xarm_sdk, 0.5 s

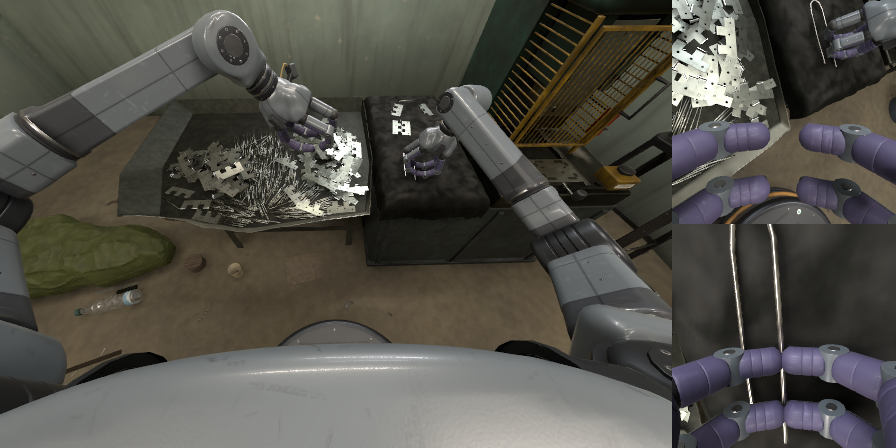R 730 -303 67, 6 28 -96, -20 -94 -29, 0, tips 22 -9 156, 22 7 156, -22 8 155, -22 -8 155. L 611 20 280, 18 -54 -82, -39 -81 45, 19, tips 22 19 156, 22 -19 156, -22 -19 156, -22 19 156. Camera 121 -2 636, 56 -2 -83, -3 -100 0
right.set_servo_cartesian([729.9, -302.5, 67.3, -163.3, 0.0, -11.8])
right.set_gripper_position(0)
right.move_thumb(22.1, -8.9, 155.5)
right.move_index(22.1, 7.2, 155.8)
right.move_middle(-22.1, 7.8, 155.3)
right.move_ring(-22.1, -8.3, 155.4)
left.set_servo_cartesian([611.1, 19.9, 280.2, 151.5, -20.9, -15.0])
left.set_gripper_position(109)
left.move_thumb(22.1, 19.2, 155.7)
left.move_index(22.1, -19.4, 155.8)
left.move_middle(-22.1, -19.5, 156.0)
left.move_ring(-22.1, 19.3, 155.9)

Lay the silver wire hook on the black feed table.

right.set_servo_cartesian([729.6, -303.0, 70.3, -163.0, 0.2, -11.9])
right.set_gripper_position(77)
right.move_thumb(22.1, -18.8, 155.6)
right.move_index(22.1, 17.9, 155.9)
right.move_middle(-22.1, 17.3, 155.5)
right.move_ring(-22.1, -17.7, 155.6)
left.set_servo_cartesian([611.6, 19.5, 280.0, 151.5, -20.9, -15.0])
left.set_gripper_position(107)
left.move_thumb(22.1, 18.8, 155.1)
left.move_index(22.1, -19.6, 155.7)
left.move_middle(-22.1, -19.8, 156.2)
left.move_ring(-22.1, 19.6, 156.0)
